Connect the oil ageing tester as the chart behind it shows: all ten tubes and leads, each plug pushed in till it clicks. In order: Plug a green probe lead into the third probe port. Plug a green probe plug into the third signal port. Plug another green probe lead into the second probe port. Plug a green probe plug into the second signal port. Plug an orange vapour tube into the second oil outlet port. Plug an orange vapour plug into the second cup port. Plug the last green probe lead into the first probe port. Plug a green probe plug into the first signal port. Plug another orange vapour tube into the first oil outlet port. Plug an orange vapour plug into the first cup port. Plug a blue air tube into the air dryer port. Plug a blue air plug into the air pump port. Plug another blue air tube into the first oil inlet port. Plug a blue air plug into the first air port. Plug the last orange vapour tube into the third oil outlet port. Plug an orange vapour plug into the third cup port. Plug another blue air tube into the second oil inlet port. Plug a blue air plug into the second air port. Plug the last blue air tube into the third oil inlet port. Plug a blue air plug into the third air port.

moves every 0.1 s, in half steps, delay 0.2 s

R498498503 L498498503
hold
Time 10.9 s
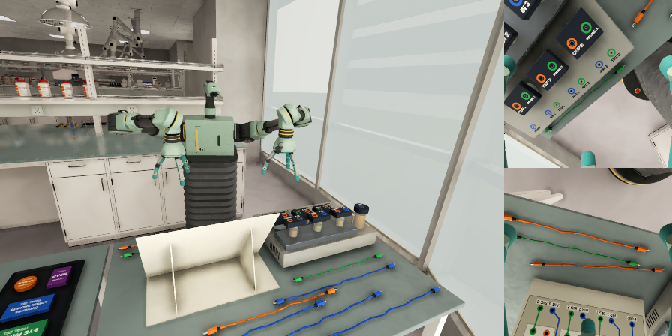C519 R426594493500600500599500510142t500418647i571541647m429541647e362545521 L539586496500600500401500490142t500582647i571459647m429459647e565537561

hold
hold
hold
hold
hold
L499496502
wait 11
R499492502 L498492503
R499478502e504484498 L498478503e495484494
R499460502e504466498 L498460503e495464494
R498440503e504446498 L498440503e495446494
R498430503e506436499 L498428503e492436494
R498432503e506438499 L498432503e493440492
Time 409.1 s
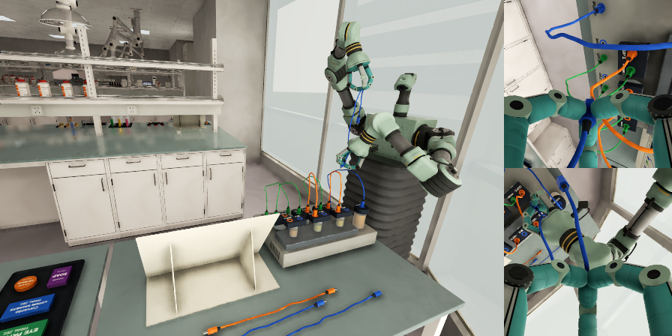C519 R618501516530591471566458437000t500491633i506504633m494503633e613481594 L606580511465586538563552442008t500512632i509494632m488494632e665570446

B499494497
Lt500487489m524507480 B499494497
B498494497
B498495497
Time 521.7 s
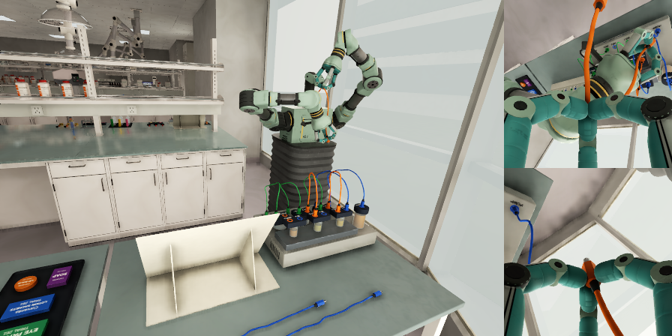C519 R600562552551582526575443533009t500490631i515507633m491506632e501518547 L587501559462591483583542538000t500508633i507496633m493496633e661487596

Rm522496483 B499469500
B499458500
B499449500
Li478512478 B499445499
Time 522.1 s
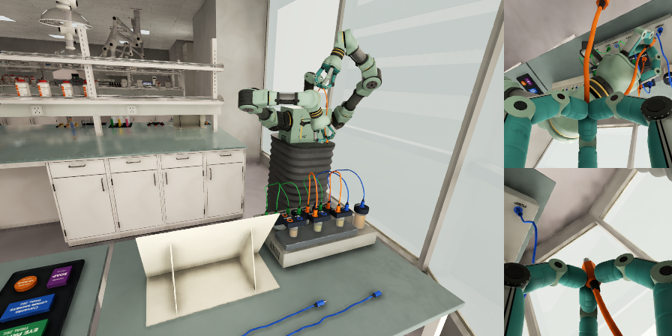C519 R595562550550582526575443533009t500490631i515507633m491506632e491519544 L582501558461590483582543538000t500508633i507496633m493496633e651487593

B499446499
Rt500508495i475487474 B499453500
B499463500
B499475500
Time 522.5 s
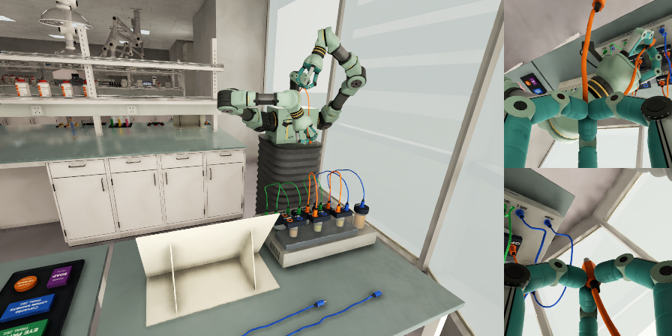C519 R571562542552581526575442533009t500490631i515507633m491506632e471518538 L557502549462591483583541538000t500508633i507496633m493496633e631487586

hold
hold
hold
hold
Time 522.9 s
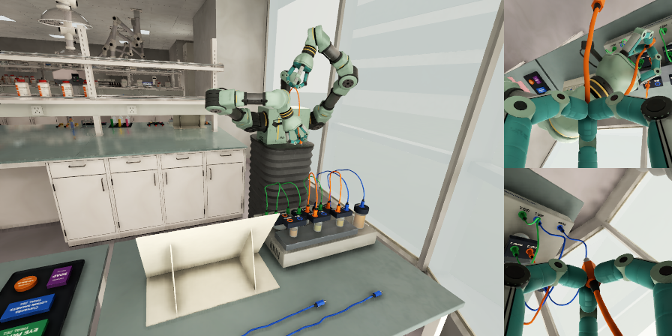C519 R564562540551582526575442533009t500490631i515507633m491506632e466518535 L550501547462591483583542538000t500508633i507496633m493496633e626488584

hold
hold
hold
hold
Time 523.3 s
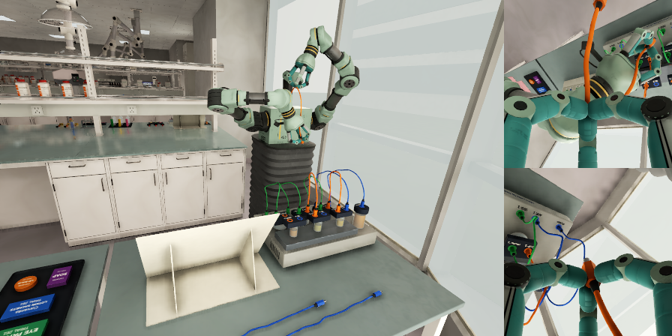C519 R565562540551582526575443533009t500490631i515507633m491506632e465518536 L551502548462591483583542537000t500508633i507496633m493496633e625487584

hold
hold
Rt501508496i475487473m522497484
hold
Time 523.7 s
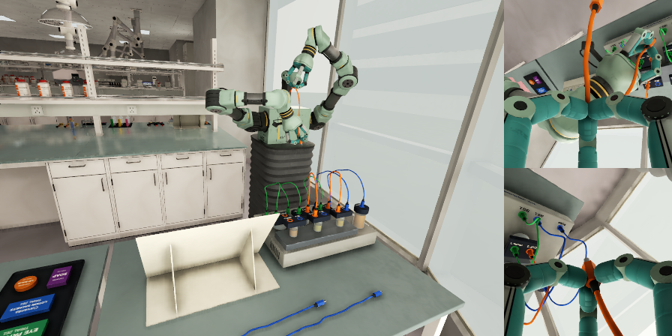C519 R564562540551582526575443533009t500490631i515507633m491506632e465518536 L551502547462591483583542538000t500508633i507496633m493496633e625487584

hold
hold
hold
hold
